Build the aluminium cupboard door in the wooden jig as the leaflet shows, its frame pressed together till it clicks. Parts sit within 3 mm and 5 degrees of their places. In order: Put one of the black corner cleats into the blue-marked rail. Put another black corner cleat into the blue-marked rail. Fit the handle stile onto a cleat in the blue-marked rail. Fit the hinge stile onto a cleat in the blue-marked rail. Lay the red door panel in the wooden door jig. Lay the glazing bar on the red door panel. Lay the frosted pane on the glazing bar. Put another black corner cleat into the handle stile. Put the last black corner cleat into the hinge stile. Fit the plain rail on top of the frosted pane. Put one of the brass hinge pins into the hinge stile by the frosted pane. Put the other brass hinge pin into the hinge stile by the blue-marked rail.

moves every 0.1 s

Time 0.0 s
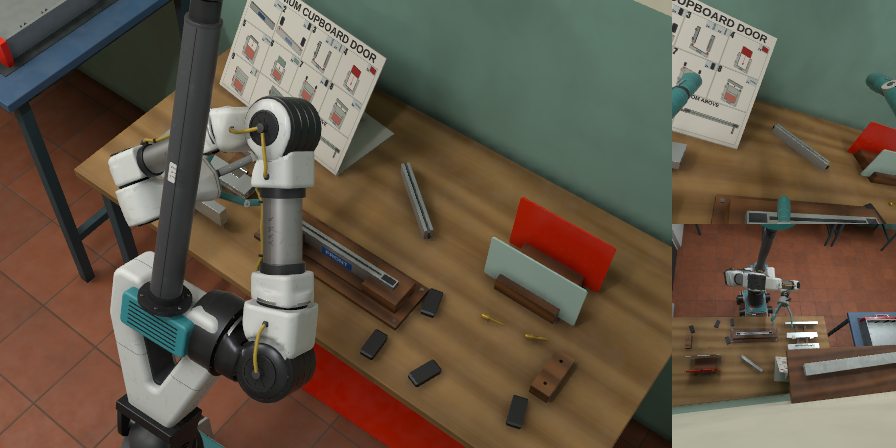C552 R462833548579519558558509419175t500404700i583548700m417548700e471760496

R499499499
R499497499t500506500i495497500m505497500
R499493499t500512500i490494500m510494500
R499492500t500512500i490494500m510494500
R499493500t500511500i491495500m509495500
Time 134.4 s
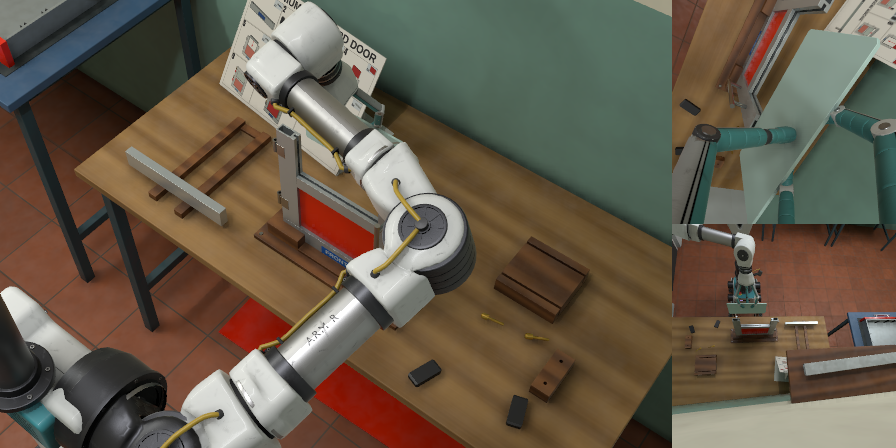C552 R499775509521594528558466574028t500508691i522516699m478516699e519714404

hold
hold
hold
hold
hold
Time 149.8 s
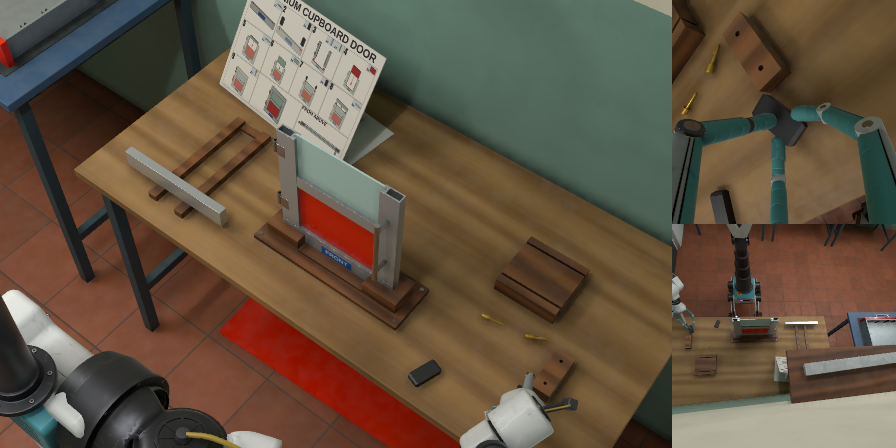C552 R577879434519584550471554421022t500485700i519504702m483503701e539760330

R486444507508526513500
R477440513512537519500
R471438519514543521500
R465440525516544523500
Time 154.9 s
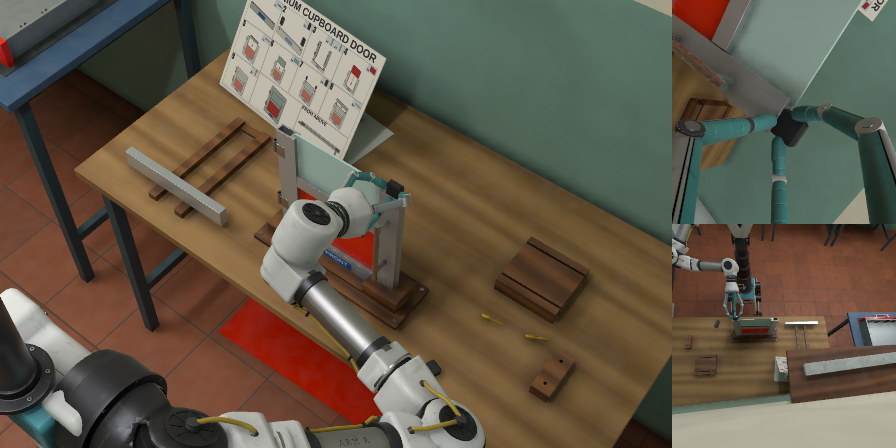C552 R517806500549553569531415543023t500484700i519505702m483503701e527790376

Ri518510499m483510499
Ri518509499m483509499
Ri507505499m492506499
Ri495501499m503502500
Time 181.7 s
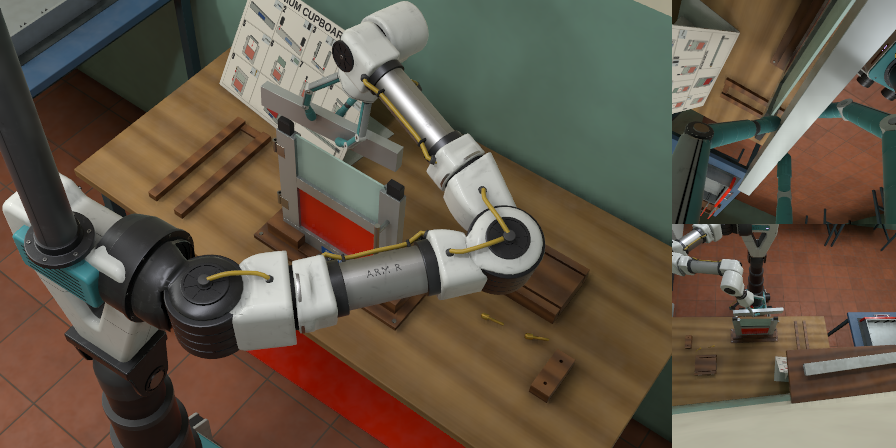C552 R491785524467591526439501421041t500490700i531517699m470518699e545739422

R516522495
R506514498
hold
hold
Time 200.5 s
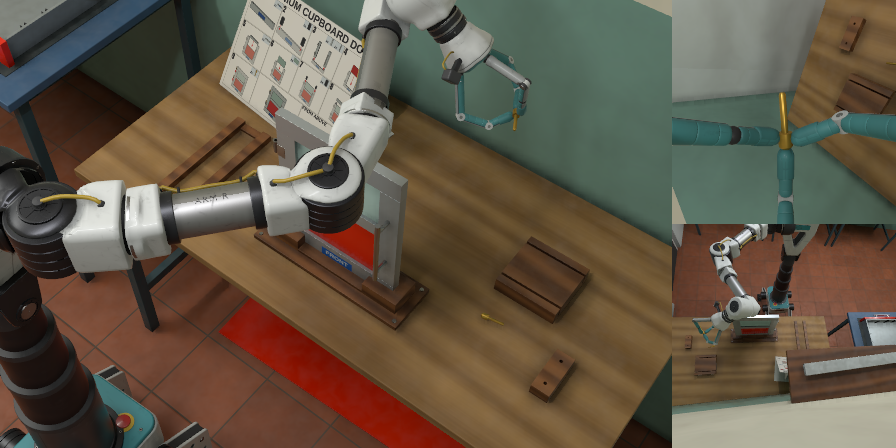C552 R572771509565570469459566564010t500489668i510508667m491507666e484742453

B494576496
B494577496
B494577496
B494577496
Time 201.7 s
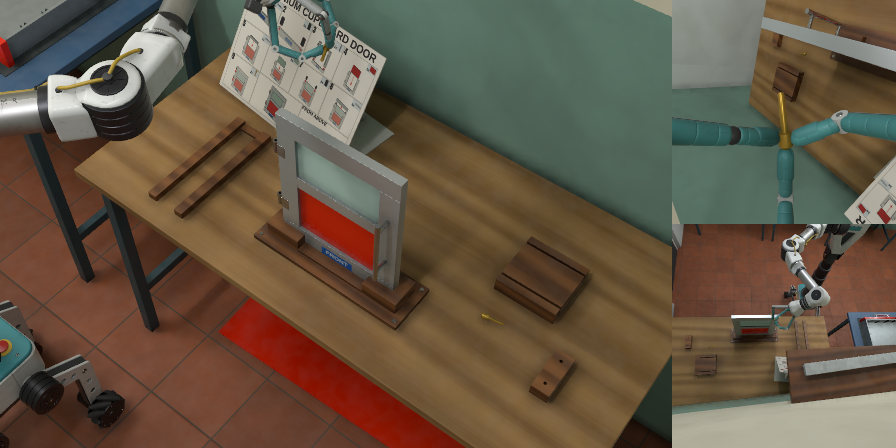C552 R490771552563570467462566565010t500489668i510507667m491507666e404742496

B495560497
B495556497
B496552497
B496548497
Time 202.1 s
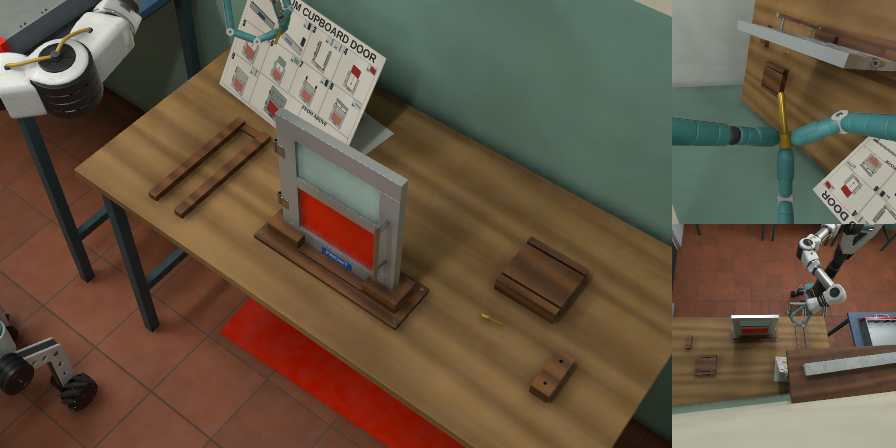C552 R471771563563570466462566565010t500489668i510507667m491507666e384742508

B497543498
B497538498
Ri497495498 B498533498
B498527499
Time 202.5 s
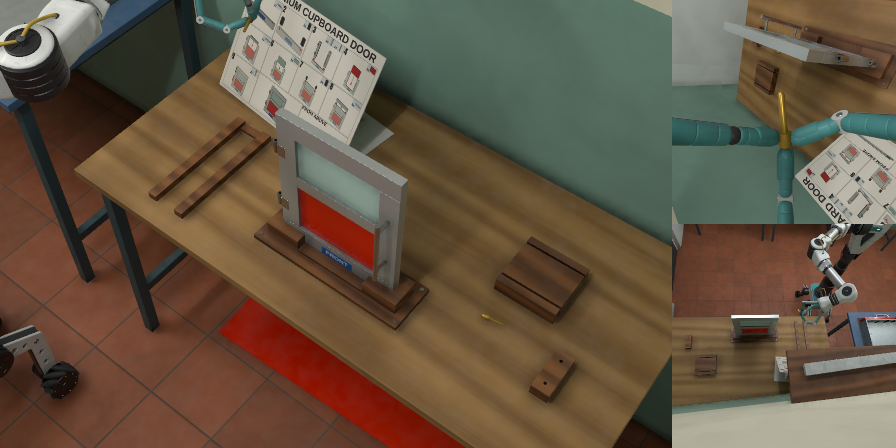C552 R457771571563570466463566566010t500489668i510507667m491507666e370742516

B498521499
B498515499
B499510499
hold
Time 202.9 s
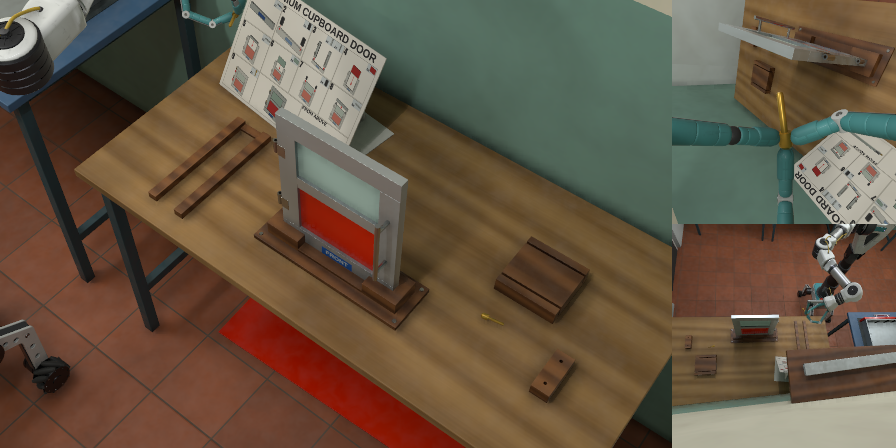C552 R452771574563570466463566566010t500489668i511507668m491507666e364742519

hold
hold
hold
hold
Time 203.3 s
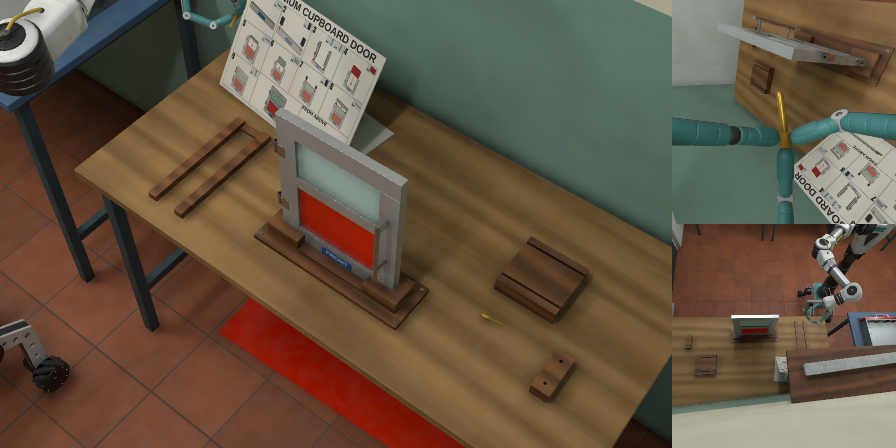C552 R452771573563570466463566566010t500489668i511507667m491507666e364742520

hold
hold
hold
hold
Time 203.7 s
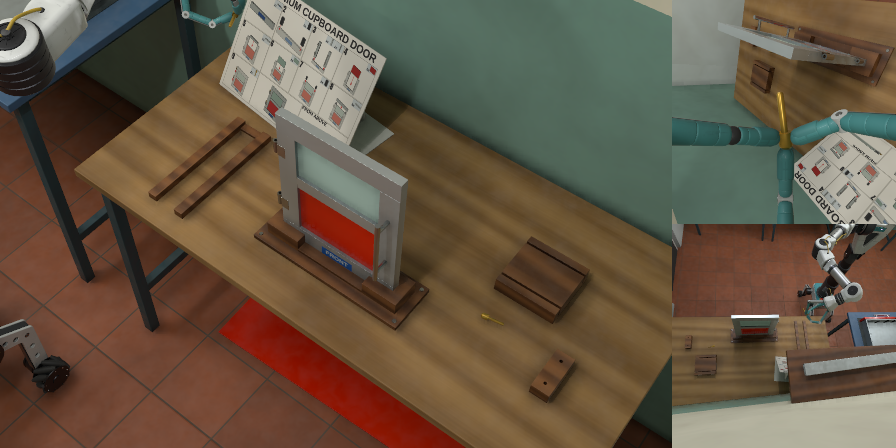C552 R451771574563570466463566566010t500489668i511507667m491507666e364742520

hold
R502494497504505495500
R506489494508511489500
R511486489514518482500
R515487484519523476500
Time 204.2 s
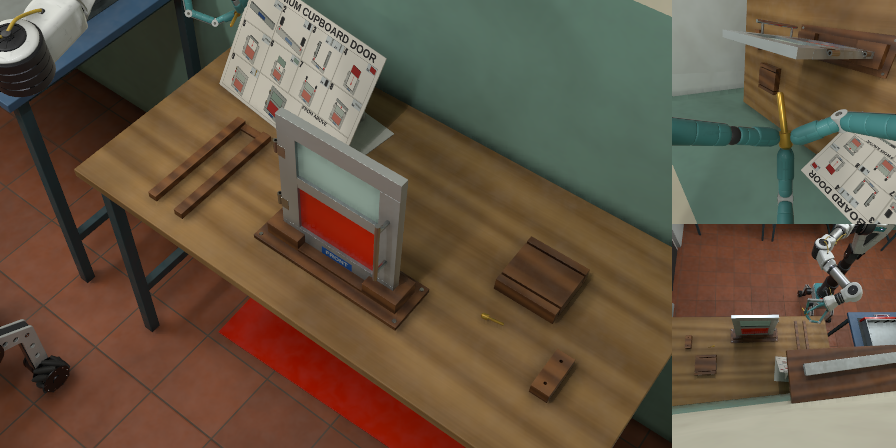C552 R453769573566567464475564573010t500489668i511507667m491507666e364743520

R516493480523525472500m501498499
R516500477525526469500
R514510474526525468500t500504498i496495497
R512519473527524468500m502498498
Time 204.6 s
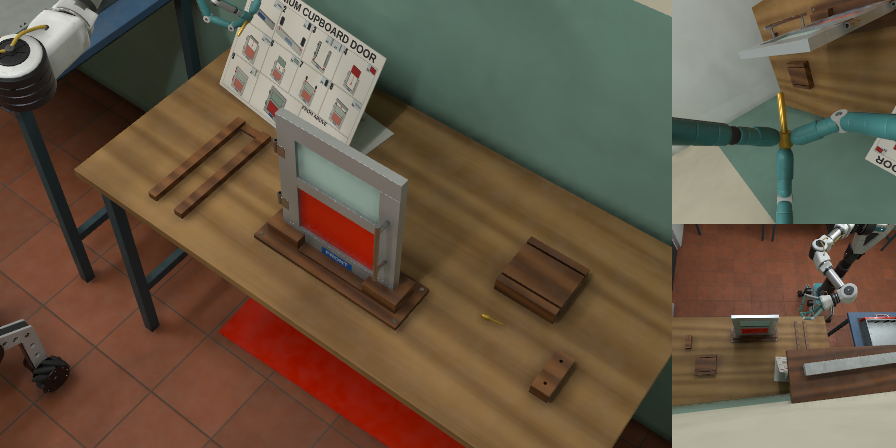C552 R459767566574554460514546588010t500489668i511507667m491506666e364748515

R510529471528522467500i495494496m503497498e499528473
R508537470529521466500
R506546468530519466500m502498499
R504554467531517466500
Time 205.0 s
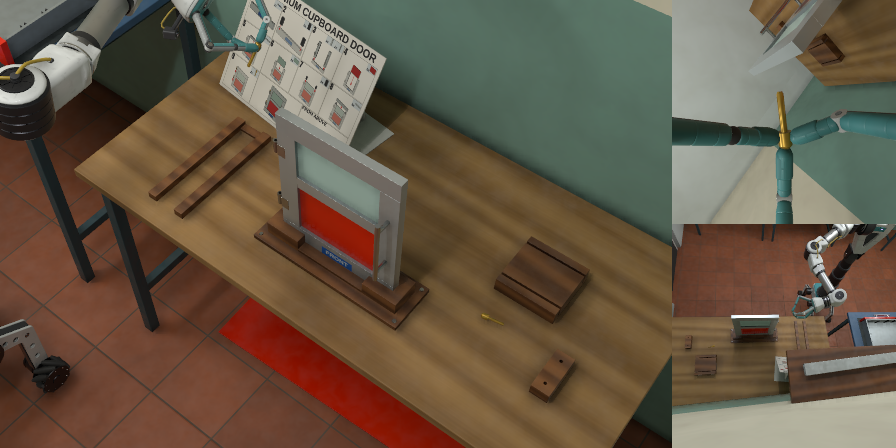C552 R463775557580540456542514589009t500489668i511506667m492505665e363757507

R502562467531516466500
R501566467531514466500
R500563472529512468500e491535490
R499556478525509472500
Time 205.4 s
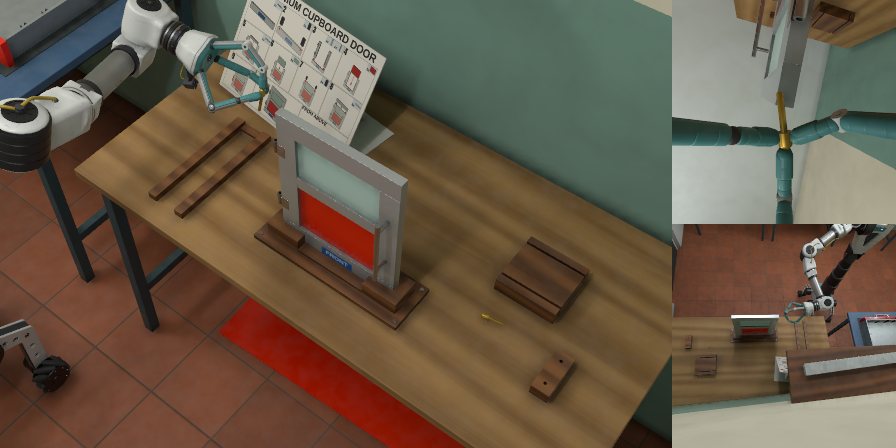C552 R464796546584523451554464576009t500489668i511506667m492505665e361769501

R499542485520506479500
R499528491514504485500
R499515495509502491500
Rt500503499i496496497m501500500
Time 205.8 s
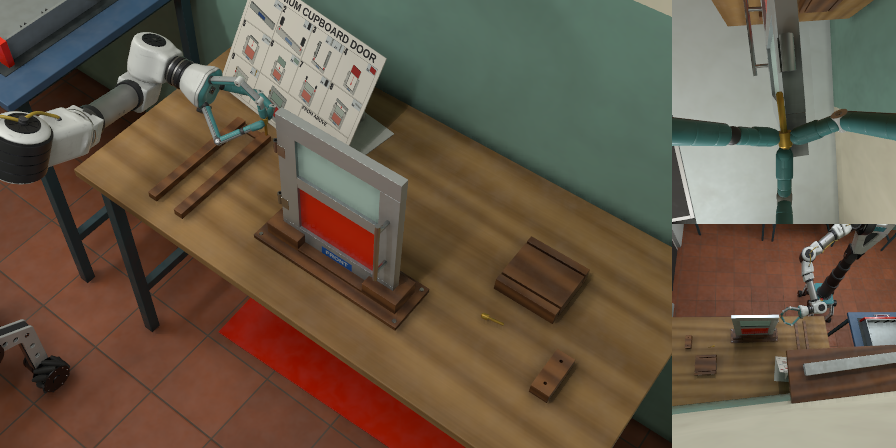C552 R464807542585514450548441565009t500489668i511506667m492505665e359775501

hold
hold
Rm500499500
hold
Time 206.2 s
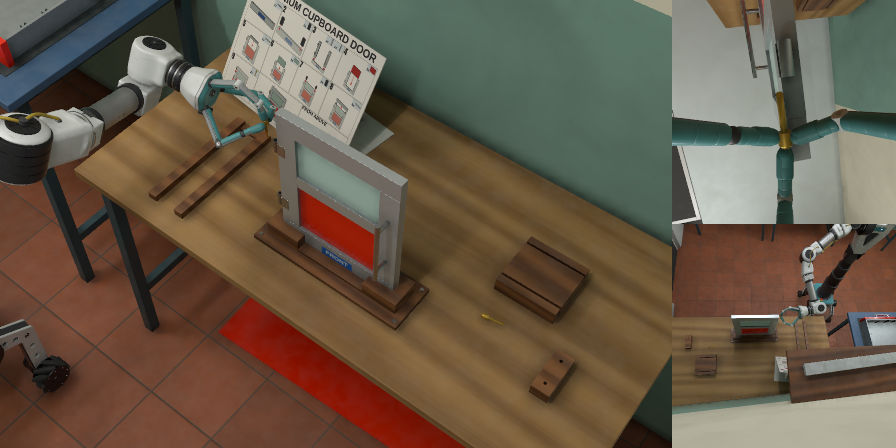C552 R464807542585514450547439564010t500489668i511507668m492506666e359775501

R500499500
R506500500501500502500
R513501501501500503500
R513501500
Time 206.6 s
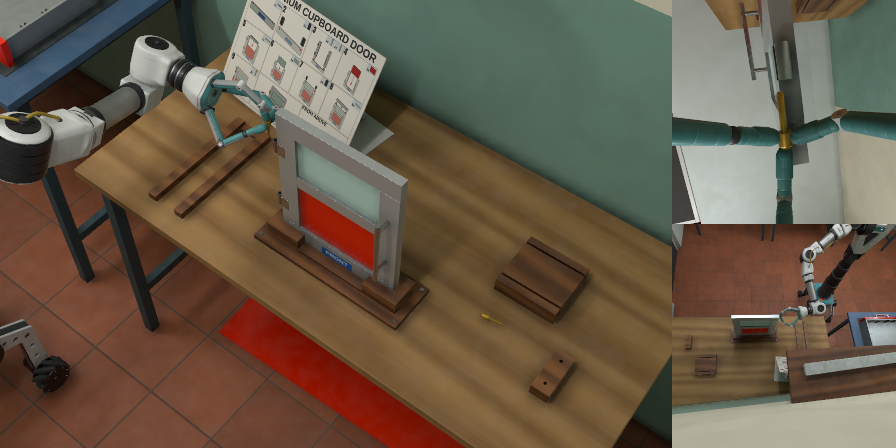C552 R465808542585515450548439564010t500489668i511507668m491506666e359775502

hold
hold
hold
hold
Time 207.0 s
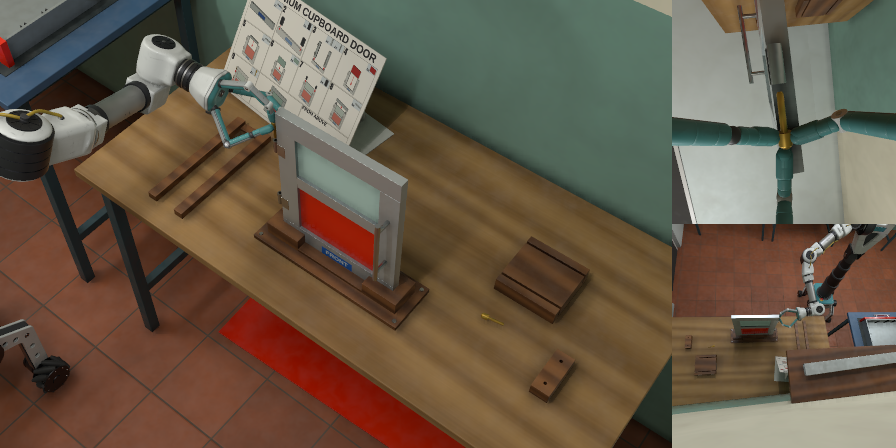C552 R469809542585516450549440563010t500489668i511507668m491506666e359776503

R499500500500499501500
R499502501500499502500
R499503501
R499504501500500502500
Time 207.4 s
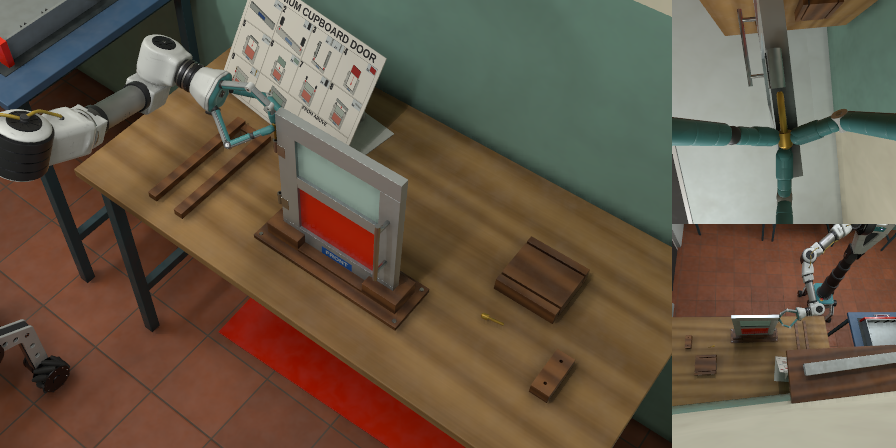C552 R469810542585518451549441564010t500489668i511507668m491506666e359776503

R498506500
R498508500
R498510500
R498512500
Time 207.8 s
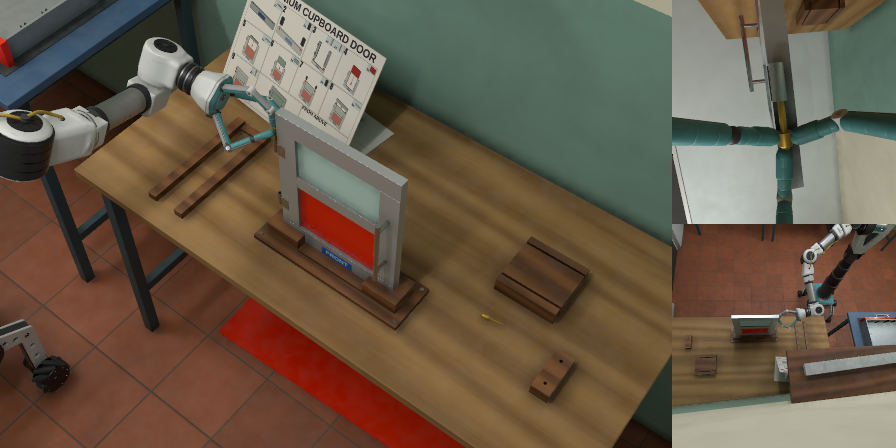C552 R469812542585519450550441563010t500489668i511507668m491506666e359777504

R498514500
R498514500
R498512499
R498509500
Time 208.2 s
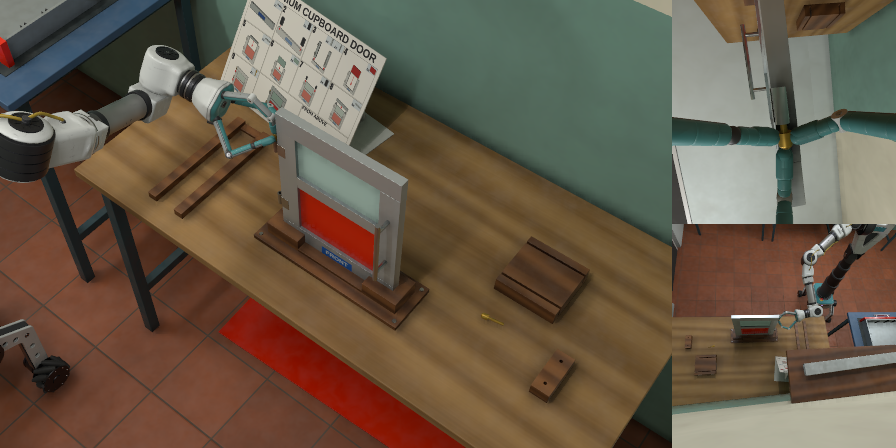C552 R469817543585519450550441563010t500489668i511507668m491506666e358779505

R498506500
hold
hold
hold
hold
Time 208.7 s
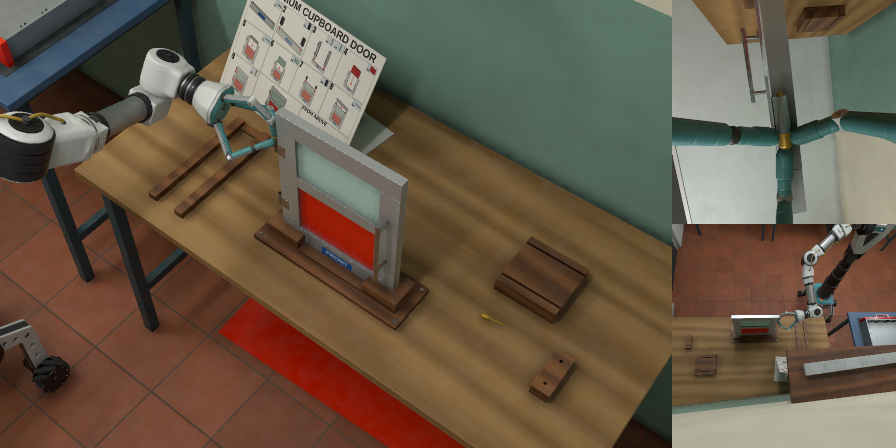C552 R469819543585519450550441563010t500489668i511507668m491506666e358780506

Rt500502499i498498498
Rt500499500i500499500
Ri501500500m499501500
Rt500498500i502501500m498501500
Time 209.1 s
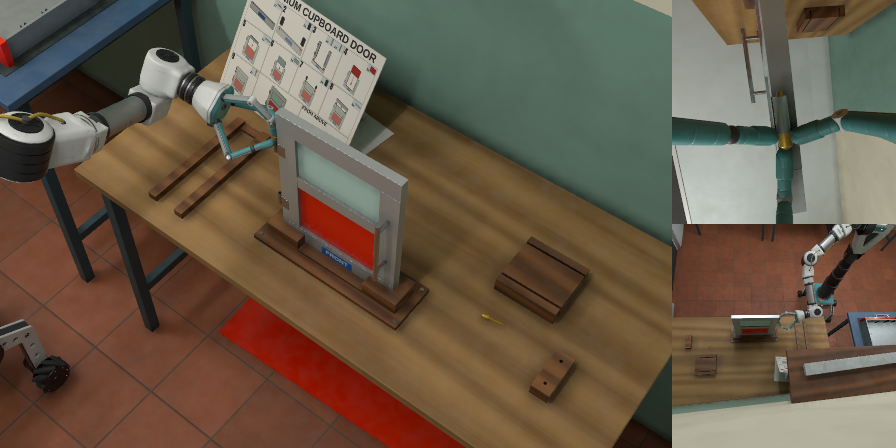C552 R469819543585519450550441563011t500488668i511507668m491506666e358780506

Rt500498500i502501500m497501500
Rt500497500i503502500m497501500
Rt500495500m497502501
Rm497502501
hold
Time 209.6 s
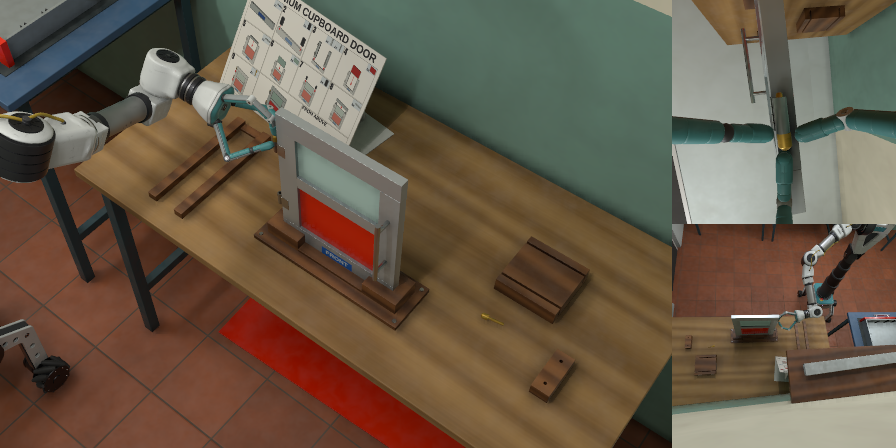C552 R469819543585519450550441563021t500483668i515509668m487508667e358780506

hold
hold
Rt500501500
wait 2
R496497501t500497500i502501500m497501501
R492496503
R486495506m498501500
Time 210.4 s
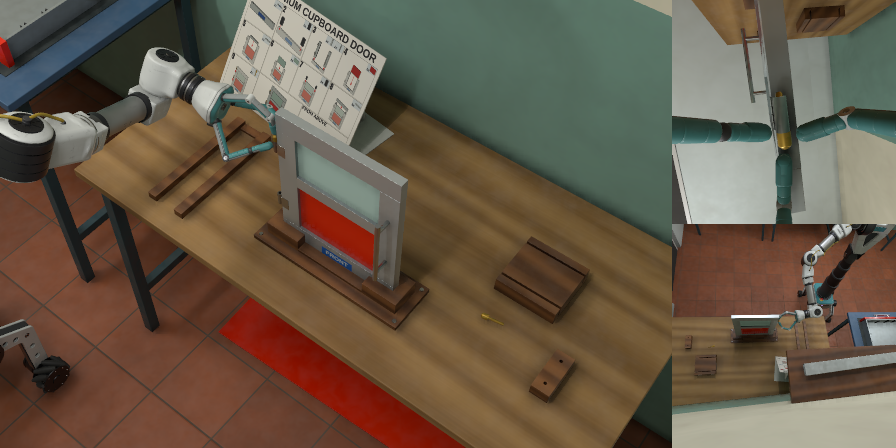C552 R468819543585519450550441563026t500480668i516510668m484509668e358780506

R480494510e500498501
R471492516
R463491518502500500500
R450492509510500504500
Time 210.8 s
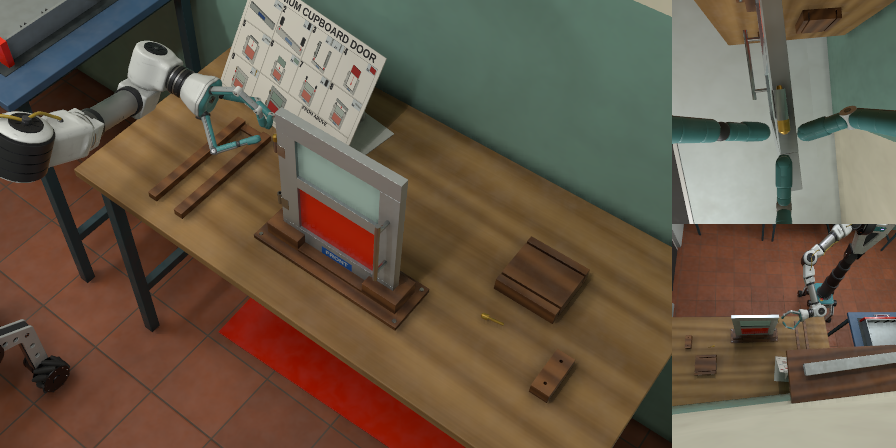C552 R461817547585519451550441563027t500480668i517510668m483510667e358779505

R440493495519501509500
R433495476526502513500e500480438
R431499463530503515500e496472425
R431504455531505516500e492464421
